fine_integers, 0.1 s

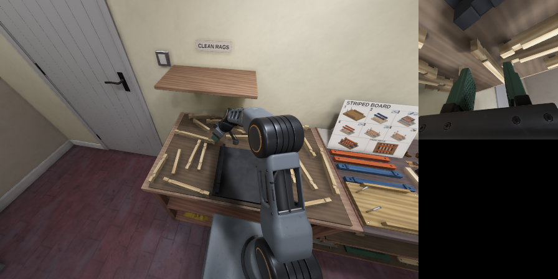R 572 249 918, 14 38 -91, -91 41 3, 41. Base. Camera 17 182 1506, 66 13 -74, 20 -98 0
57204,24898,91813,-15115,23424,3519,4138,0,0,0

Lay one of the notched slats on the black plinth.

59425,29469,89652,-16507,22239,3840,4138,20,0,5
